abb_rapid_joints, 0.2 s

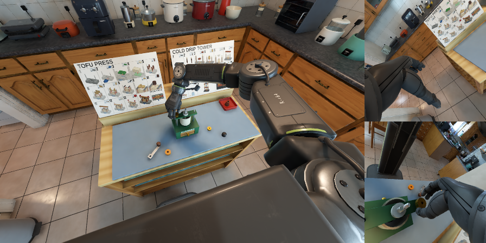R joints 86 27 -106 66 133 -78 -105, 513 -106 970, -1 1 -100, -69 72 1, 30, tips 13 17 104, 20 60 105, 5 60 105, -8 33 55, -18 33 50. L joints 67 124 -59 121 106 -56 1, 326 489 1186, 0 0 -100, -100 0 0, 81, tips 13 10 103, 18 -89 104, 3 -89 105, -11 -90 102, -24 -88 86. Torso joints 805. Base. Head -17 54. Camera 123 -20 1465, 55 -17 -81, -29 -96 0
T_ROB_R: MoveAbsJ [85.9,26.9,-106.5,66.3,132.8,-78.0,-105.2], vmax, fine, tool0;
T_ROB_R: g_MoveTo 30.4;
T_ROB_R: Set_thumb [12.8,17.4,104.4];
T_ROB_R: Set_index [19.8,60.3,105.0];
T_ROB_R: Set_middle [4.8,60.3,105.0];
T_ROB_R: Set_ring [-8.0,33.4,55.2];
T_ROB_R: Set_little [-18.2,33.2,49.6];
T_ROB_L: MoveAbsJ [66.9,124.4,-58.7,121.4,106.4,-56.3,1.2], vmax, fine, tool0;
T_ROB_L: g_MoveTo 80.6;
T_ROB_L: Set_thumb [12.6,10.3,103.3];
T_ROB_L: Set_index [17.8,-89.0,104.3];
T_ROB_L: Set_middle [3.4,-89.5,105.3];
T_ROB_L: Set_ring [-10.6,-90.1,102.1];
T_ROB_L: Set_little [-23.7,-87.8,85.8];
Set_torso [804.6];
Set_base [0.0,0.0,0.0];
Set_head [-17.1,54.4];

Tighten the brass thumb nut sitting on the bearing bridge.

T_ROB_R: MoveAbsJ [89.7,21.8,-115.0,61.9,138.0,-81.0,-115.1], vmax, fine, tool0;
T_ROB_R: g_MoveTo 29.8;
T_ROB_R: Set_thumb [12.6,18.4,104.3];
T_ROB_R: Set_little [-18.2,32.6,49.6];
T_ROB_L: MoveAbsJ [67.0,124.4,-58.9,121.5,106.3,-56.1,1.2], vmax, fine, tool0;
Set_torso [805.8];
